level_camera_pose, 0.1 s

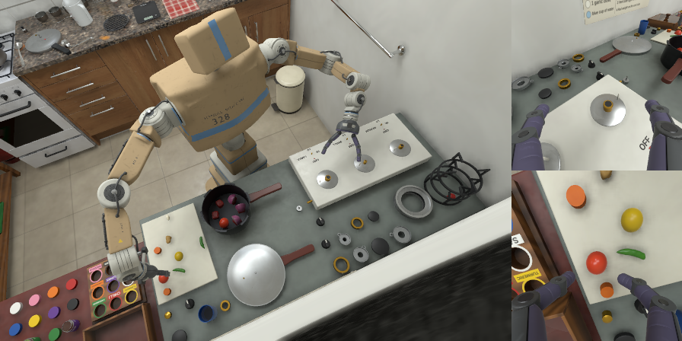R -490 1087 114, 0 100 0, 100 0 6, 57, tips 0 -37 146, 0 36 146. L 284 985 578, -25 53 -81, -96 0 30, 126, tips 0 75 146, 0 -74 147. Base. Camera 1970, -7 88 46, 100 8 0
R378772278500600500600500506057t500500500i500500500 L571746394475553419404500530126t500500500i500500500 B500500500

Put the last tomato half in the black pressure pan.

R378778278500600500600500502057
